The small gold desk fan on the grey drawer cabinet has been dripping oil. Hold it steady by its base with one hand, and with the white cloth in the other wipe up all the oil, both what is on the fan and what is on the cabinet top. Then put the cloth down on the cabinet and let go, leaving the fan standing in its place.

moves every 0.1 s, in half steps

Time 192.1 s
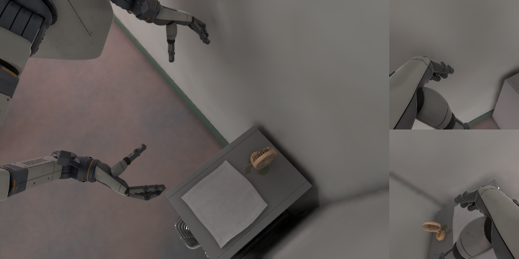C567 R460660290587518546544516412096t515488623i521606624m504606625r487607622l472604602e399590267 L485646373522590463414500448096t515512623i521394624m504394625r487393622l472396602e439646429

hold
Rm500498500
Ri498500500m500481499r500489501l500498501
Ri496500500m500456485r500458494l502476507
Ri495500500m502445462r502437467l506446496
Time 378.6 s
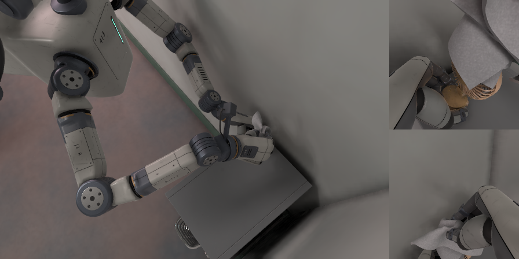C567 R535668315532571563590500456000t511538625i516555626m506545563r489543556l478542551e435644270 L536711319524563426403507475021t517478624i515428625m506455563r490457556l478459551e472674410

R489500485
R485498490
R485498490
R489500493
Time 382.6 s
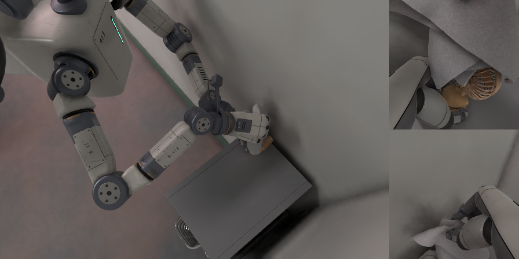C567 R537670327542581541589473463000t512538625i516555626m506545563r489543556l478542551e440650274 L536711319524563426403507475021t517478624i515428625m506455563r490457556l478459551e472674410

R514514513
R512516509
R508516507
R505514504
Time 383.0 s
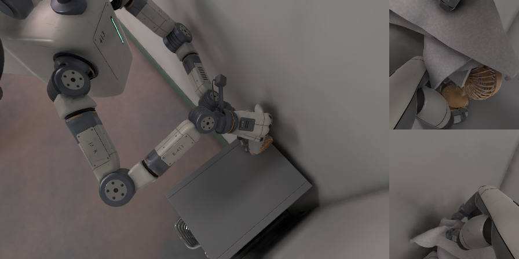C567 R539673329542581541589473463000t512538625i516555626m506545563r489543556l478542551e443653276 L536711319524563426403507475021t517478624i515428625m506455563r490457556l478459551e472674410

R505512504
hold
hold
hold
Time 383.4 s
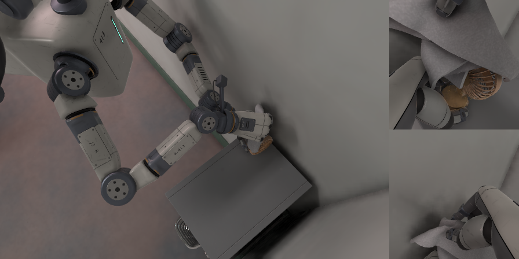C567 R539675329542581541589473463000t512538625i516555626m506545563r489543556l478542551e443654277 L536711319524563426403507475021t517478624i515428625m506455563r490457556l478459551e472674410

hold
R501498497
R500494493505500501500
R497488488512502505500
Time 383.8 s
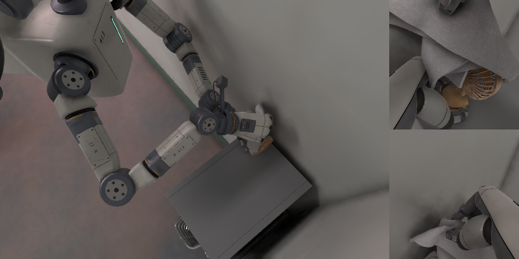C567 R539674328542580543589475462000t512538625i516555626m506545563r489543556l478542551e443653277 L536711319524563426403507475021t517478624i515428625m506455563r490457556l478459551e472674410

R495480484517504509500
R494476482519504510500e491474484
R497476479519502510500
R499476478520502511500
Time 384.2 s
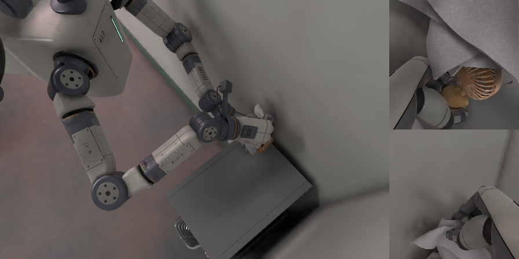C567 R538668324537576554589487456000t511538625i516555626m506545563r489543556l478542551e441649274 L536711319524563426403507475021t517478624i515428625m506455563r490457556l478459551e472674410

R501474478521500513500
R503472477520500511500
R507476473514500508500
R512484470506500503500
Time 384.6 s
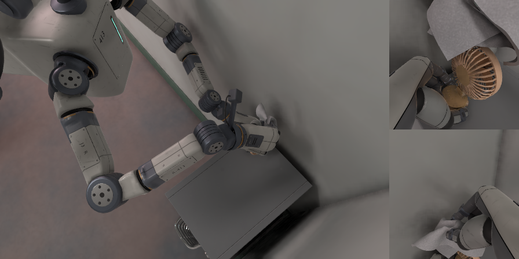C567 R538663320532571563590499456000t511537625i516555626m506545563r489543556l478542551e440645272 L536711319524563426403507475021t517478624i515428625m506455563r490457556l478459551e472674410

R514490469503500501500
R515492466
R515498466
R516502468
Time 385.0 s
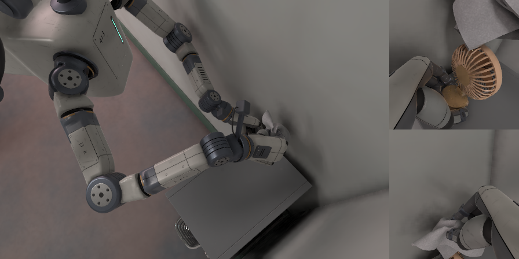C567 R542662312531571564590500456000t511537625i516555626m506545563r489543556l478542551e441644272 L536711319524563426403507475021t517478624i515428625m506455563r490457556l478459551e472674410

R513504471
R511502475
R509502479
R507502484
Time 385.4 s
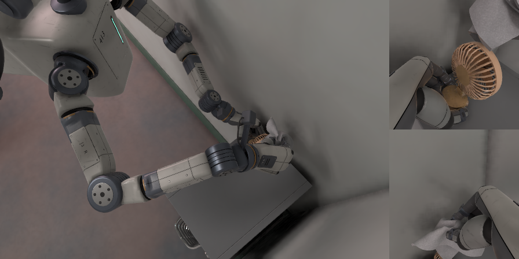C567 R544662307531571563590500456000t511537625i516555626m506545563r489543556l478542551e442644272 L536711319524563426403507475021t517478624i515428625m506455563r490457556l478459551e472674410

hold
hold
hold
hold
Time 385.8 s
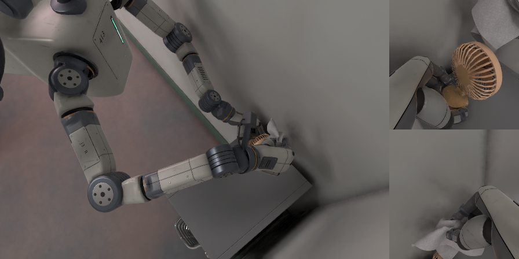C567 R544662306532571563590500456000t511537625i516555626m506545563r489543556l478542551e442644272 L536711319524563426403507475021t517478624i515428625m506455563r490457556l478459551e472674410

hold
hold
hold
hold
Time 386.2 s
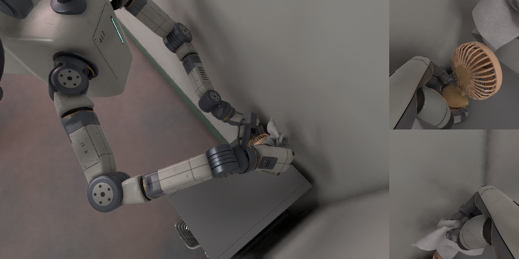C567 R544662306532571563590500456000t511537625i516555626m506545563r489543556l478542551e442644272 L536711319524563426403507475021t517478624i515428625m506455563r490457556l478459551e472674410

hold
hold
R506504506
R512506512
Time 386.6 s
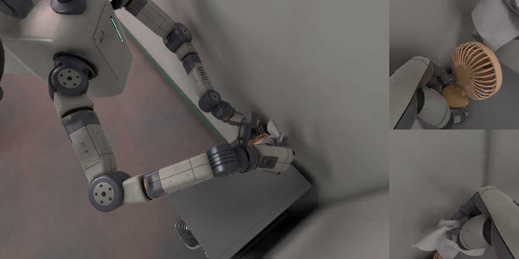C567 R545662307532571563590500456000t511537625i516555626m506545563r489543556l478542551e442644273 L536711319524563426403507475021t517478624i515428625m506455563r490457556l478459551e472674410

R519506517
R522506517
R522508510
R518510499
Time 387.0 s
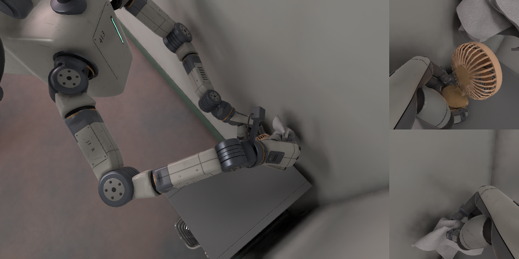C567 R550664310531571563590500456000t511537625i516554626m506545563r489543556l478542551e447645275 L536711319524563426403507475021t517478624i515428625m506455563r490457556l478459551e472674410

R505512488
R493516483
R488522491
R486528504
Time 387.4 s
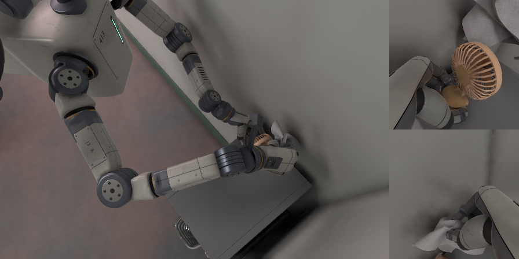C567 R549667308531571563590500456000t511537625i516554626m506545563r489543556l478542551e445646275 L536711319524563426403507475021t517478624i515428625m506455563r490457556l478459551e472674410

R484528509
R484530509
R491530508
R491530508
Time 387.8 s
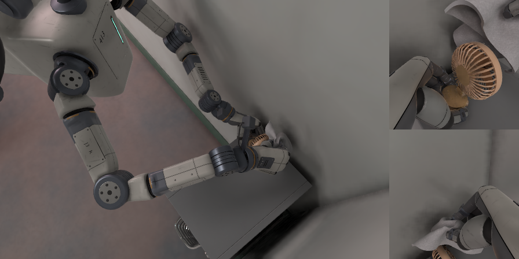C567 R546675310532571563590500456000t511537625i516554626m506545563r489543556l478542551e442649274 L536711319524563426403507475021t517478624i515428625m506455563r490457556l478459551e472674410

R484518500
R475506489
R472500484
R471498482
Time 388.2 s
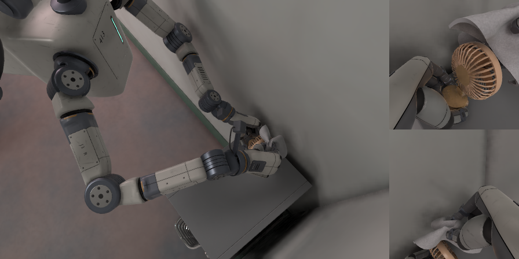C567 R540676308532571563589500455000t511537625i516554626m506545563r489543556l478542551e437648272 L536711319524563426403507475021t517478624i515428625m506455563r490457556l478459551e472674410

R471500482
R472500484
R476498482
R480496477
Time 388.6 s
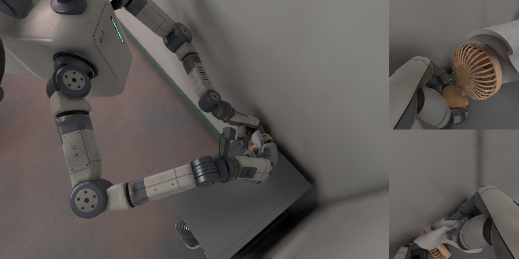C567 R534676304532571563589500455000t511537625i516555626m506545563r489543556l478542551e431645269 L536711319524563426403507475021t517478624i515428625m506455563r490457556l478459551e472674410

R484496472
R487496470
R490498471
R491496477
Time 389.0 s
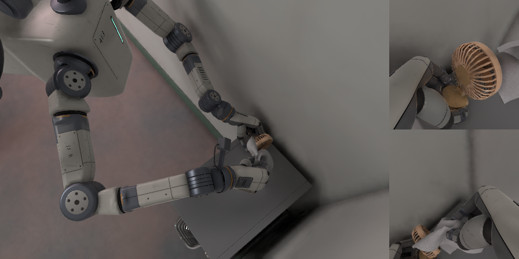C567 R531675297532571563590500456000t511537625i516555626m506545563r489543556l478542551e427643267 L536711319524563426403507475021t517478624i515428625m506455563r490457556l478459551e472674410

R494496482
R496498486e495488496
R498500492
hold
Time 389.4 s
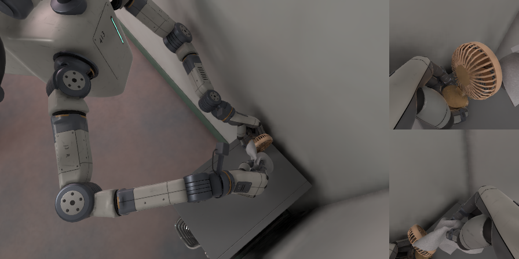C567 R531674295532571563590500456000t511537625i516555626m506545563r489543556l478542551e426641267 L536711319524563426403507475021t517478624i515428625m506455563r490457556l478459551e472674410

hold
hold
hold
hold
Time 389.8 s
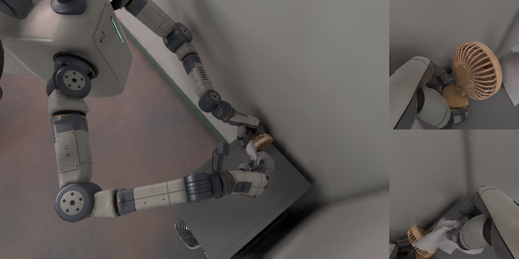C567 R531674295532571563590500456000t511537625i516555626m506545563r489543556l478542551e426641267 L536711319524563426403507475021t517478624i515428625m506455563r490457556l478459551e472674410

hold
hold
hold
hold
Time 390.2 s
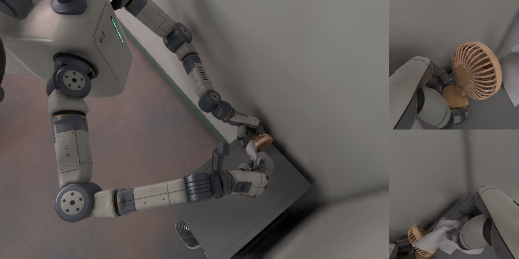C567 R531674295532571563590500456000t511537625i516555626m506545563r489543556l478542551e426641267 L536711319524563426403507475021t517478624i515428625m506455563r490457556l478459551e472674410

hold
hold
hold
hold
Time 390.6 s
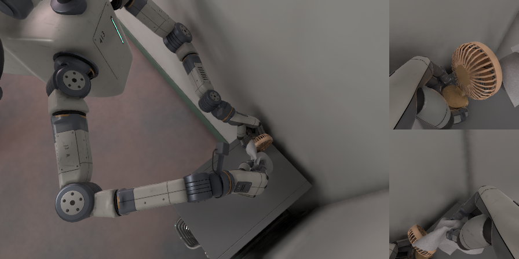C567 R531674295532571563590500456000t511537625i516555626m506545563r489543556l478542551e426641267 L536711319524563426403507475021t517478624i515428625m506455563r490457556l478459551e472674410

hold
hold
hold
hold
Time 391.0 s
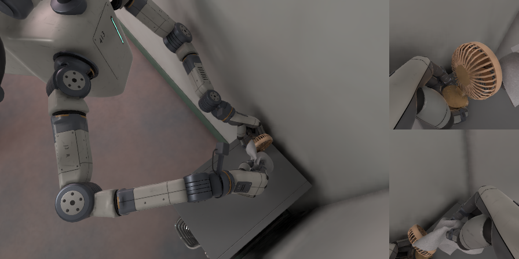C567 R531674295532571563590500456000t511537625i516555626m506545563r489543556l478542551e426641267 L536711319524563426403507475021t517478624i515428625m506455563r490457556l478459551e472674410

hold
hold
R492506482500498500500
R482510464500494500500
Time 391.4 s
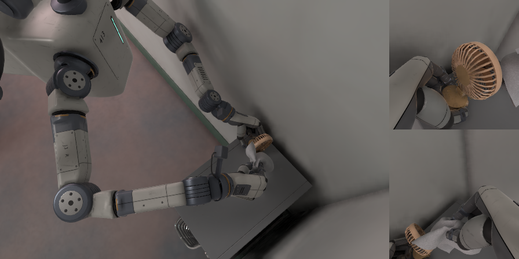C567 R529675292531571564590500457000t511537625i516555626m506545563r489543556l478542551e425641266 L536711319524563426403507475021t517478624i515428625m506455563r490457556l478459551e472674410

R475512450501490502500
R470514441501488502500
R467514436500488500500 L500502493
R465518437500488500500 L503502485
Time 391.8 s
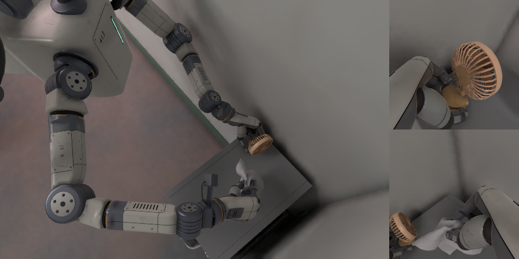C567 R523678281526571566593501463000t511537625i516554626m506545563r489543556l478542551e421640266 L536711319524563426403507475021t517478624i515428625m506455563r490457556l478459551e472674409

R466530446500490500500 L503502477e504486475
R465544460500494500500 L505502474e506482471
R465556472 L504502472e504482467
R467560480498498501500 L503502470e501484467
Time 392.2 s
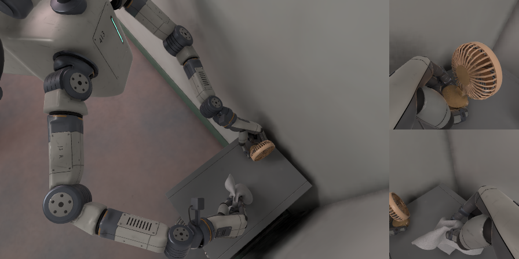C567 R515688271523571567595501468000t511537625i516554626m506545563r489543556l478542551e419642266 L537711313524563426403507475021t517478624i515428625m506455563r490457556l478459551e473671403

R465562483 L504502475e500486468
R465560483 L502502480
R468554484 L502502483
R473546486 L501504486
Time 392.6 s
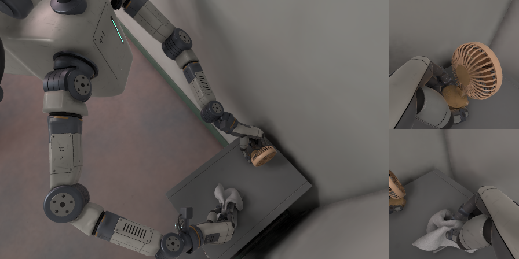C567 R508699268522571567595501468000t511537625i516554626m506545563r489543556l478542551e416645267 L538711309524563426403507475021t517478624i515428625m506455563r490457556l478459551e473668398

R477538488 L502504492
R483528491
R491514496
R497504499
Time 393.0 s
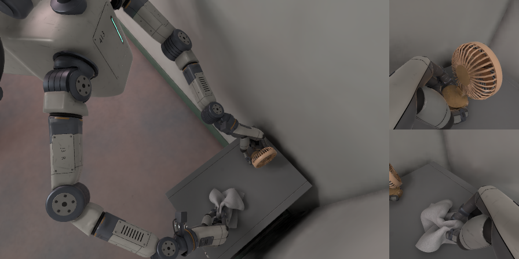C567 R504705266522571567595501468000t511537625i516554626m506545563r489543556l478542551e415648268 L538711308524563426403507475021t517478624i515428625m506455563r490457556l478459551e473668396

hold
hold
hold
hold
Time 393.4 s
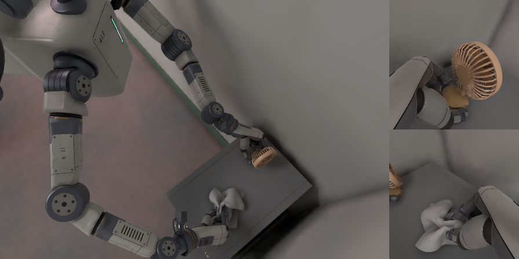C567 R504705266522571567595501468000t511537625i516554626m506545563r489543556l478542551e415648268 L538711308524563426403507475021t517478624i515428625m506455563r490457556l478459551e473668396

hold
L500500500500500500500
hold
hold
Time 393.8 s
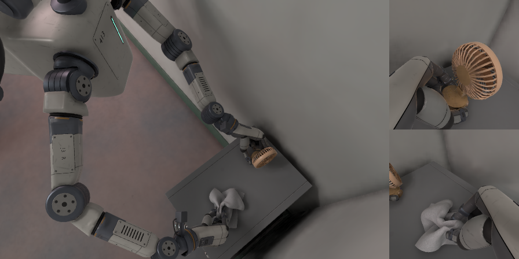C567 R504705266522571567595501468000t511537625i516554626m506545563r489543556l478542551e415648268 L538711308524563426404507475021t517478624i515428625m506455563r490457556l478459551e473668396

hold
R500502500i509458475 Lt501470490i504530490
Rt508533484i507466482m500500501r500500501l501499501 Lt500486497i501514497
Rt505508496i502491495m500499505r501497503l501498503 Lt500501500i501500500
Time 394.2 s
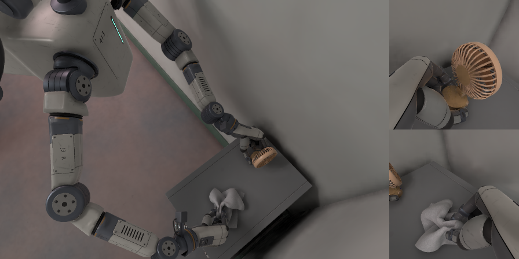C567 R504706266522571567595501468000t511536625i516554626m506545563r490543556l478541551e415648268 L538710308524563426403507475022t517479624i514428625m506455563r490457556l478459551e473668396

Rt504484500i499519500m500499509r501497506l501497505 Lt500502500i501497500
Rt503478500i498527500m500501507r500499505l500499505 Lt500504500i500496500
Rt504476499i498527498m500500503r500500504l500499503 Lt499512500i500487500m500501504r500502502l500501502
Rt501487499i499517497m500500502l500500502 Lt499516499i500485500m500502507r500502506l500501503
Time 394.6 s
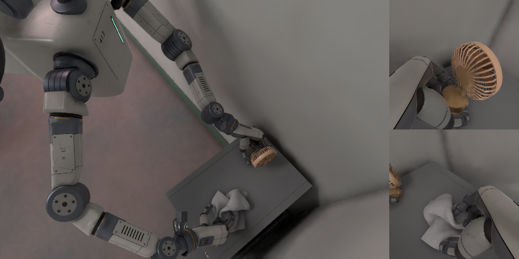C567 R504706266522571567595501468033t515514624i515580625m506544571r490540563l478539557e415648268 L538711308524563426403507475035t517487625i515418626m506456565r490459557l478459552e473668396

Rt500497499i500503499m500499503r500500502l500500502 Lt499511500i501490500m500502507r500500505l501503504
Rt499501500i500498501r500500502 Lt498507500i500497500m500500506r500500503l501501505
Ri500496501r500500502l500500502 Lt498503500m500499505r500500502
Rr500500502 Lm500500502r500500502l500499503
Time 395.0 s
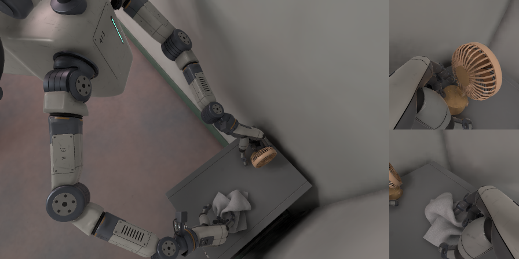C567 R504706266522571567595501468033t515514624i515580625m506544574r490540565l478539559e415648268 L538711308524563426403507475047t516496624i515412625m506457573r490459562l478461557e473668396

Rl501500501 Lt498500500m500500502r500500502l500500502
Lm500500502r500500502
Lr500500502
Lt498499500l501500501
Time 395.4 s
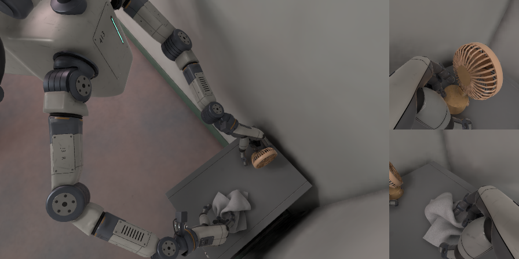C567 R504706266522571567595501468033t515514624i515580625m506544574r490540566l479539560e415648268 L538710308524563426403507475046t515496625i515412625m506457574r490459565l478461559e473668396

Lt498498499r500500501
R499498498 Lr500501501
R498490492 L498498508m499499501
R497482488 L493494516t498498500
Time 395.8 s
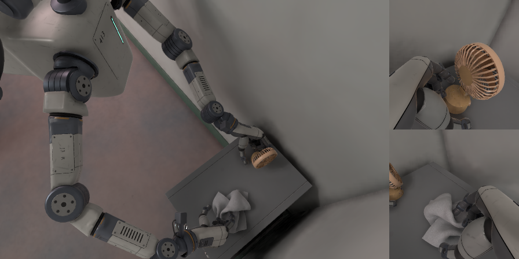C567 R504704265522571567595501468033t515514624i515580625m506544574r490540566l479539560e415647268 L537710309524563426404507475045t514494624i515412625m506456575r490460566l479461560e473668397

R494472482 L489486520t499499500m500500499e498520532
R492468479501500497500 L487480521t501500501e491524533
R491468477 L485478522e489526532
R492468479500500500500 L484478521e486524527
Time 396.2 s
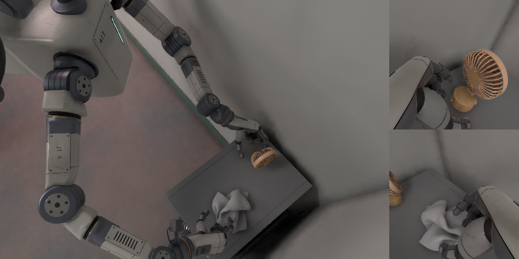C567 R503697261523571567595500468033t515514624i515580625m506544574r490540566l479539560e414644266 L534706314524563426404507475045t514494625i515412625m506456574r490460566l479461560e471673405

R493470481 L485480514e486518520
R495476484 L484484509e489514513
R495482487 L488488507e492510509
R495486491 L491490505e494506506
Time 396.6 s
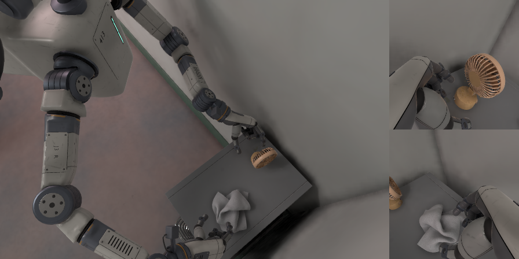C567 R501693258523571567595500468033t515514624i515580625m506544574r490540566l479539560e413641266 L532703316524563426404507475044t514494625i515412625m506456574r490460566l479461560e469677408

L495494503e498504504
Le498502501
R502500499
hold
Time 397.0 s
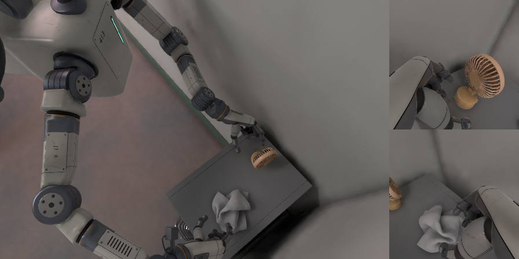C567 R501692257523571567595500468033t515514624i515580625m506544574r490540566l479539560e414640266 L531702316524563426404507475044t514494625i515412625m506456574r490460566l479461560e468677408

hold
R497484499 L489488504
R496466498 L476474510e485514511
R495450496 L466462513e478520510
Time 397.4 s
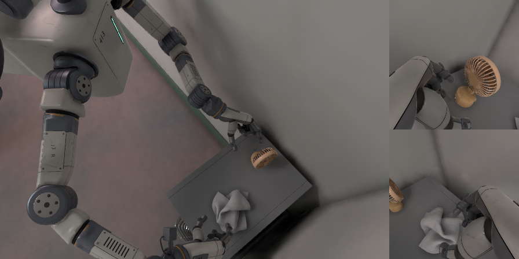C567 R501688257522571567595500468033t515514624i515580625m506544574r490540566l479539560e413638265 L528699317524563426404507475044t514494625i515412625m506456574r490460566l479461560e467678410

R495444496 L462458515e479518512
R494446497 L465460516501502502500e483514510
R494454497 L469464514e485510506
R496462498 L475472508500500500500
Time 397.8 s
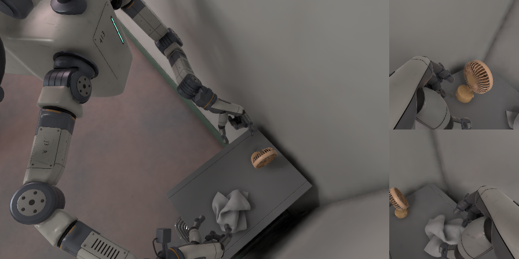C567 R500676256523571567595500468033t515514624i515580625m506544574r490540566l479539560e410629264 L520690321523563426403507475044t514494625i515412625m506456574r490460566l479461560e463682412

R497472499 L481480507
R499486498 L490490503
hold
hold
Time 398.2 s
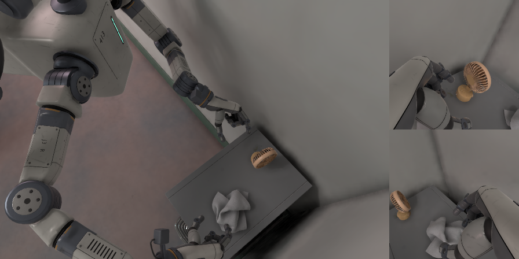C567 R499673256522571567595500468033t515514624i515580625m506544574r490540566l479539560e410626264 L518688322524563426404507475044t514494625i515412625m506456574r490460566l479461560e462682413

R500500500
hold
hold
hold
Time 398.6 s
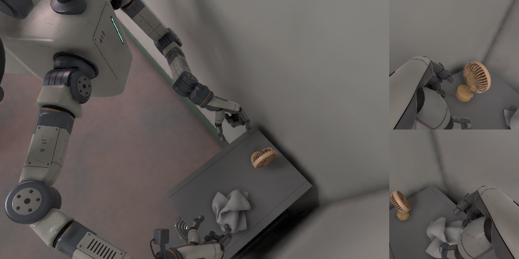C567 R499673256522571567595500468033t515514624i515580625m506544574r490540566l479539560e410626264 L518688322524563426403507475044t514494625i515412625m506456574r490460566l479461560e462682412

hold
hold
hold
hold
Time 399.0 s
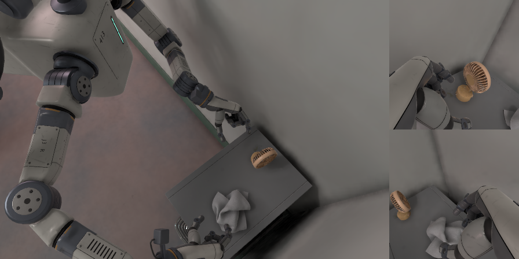C567 R499673256522571567595500468033t515514624i515580625m506544574r490540566l479539560e410626264 L518688322524563426403507475044t514494625i515412625m506456574r490460566l479461560e462682412

hold
hold
hold
hold
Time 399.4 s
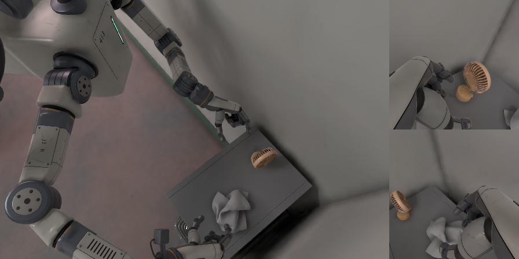C567 R499673256522571567595500468033t515514624i515580625m506544574r490540566l479539560e410626264 L518688322524563426403507475044t514494625i515412625m506456574r490460566l479461560e462682412

done
